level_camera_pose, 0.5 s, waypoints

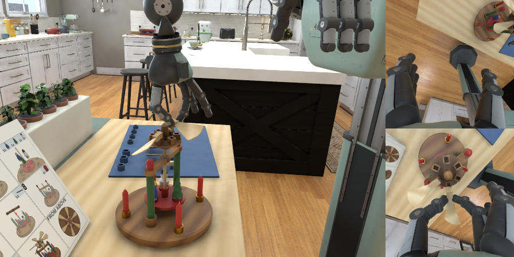R -34 212 650, 10 99 6, 78 -12 62, 5, tips 0 -12 144, 23 78 145, 0 11 146, -23 81 144. L 154 15 435, 0 100 0, -27 0 96, 126, tips 0 76 145, 23 -74 147, 0 -74 147, -23 -74 147. Base. Camera 493, 1 34 94, 100 -3 0
R492553412510599506578488562005t500500500i500500500m500500500r500500500 L539504359500600500473500596126t500500500i500500500m500500500r500500500 B500500500

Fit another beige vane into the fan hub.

R492555412510599506578489562000t500527484m500458470
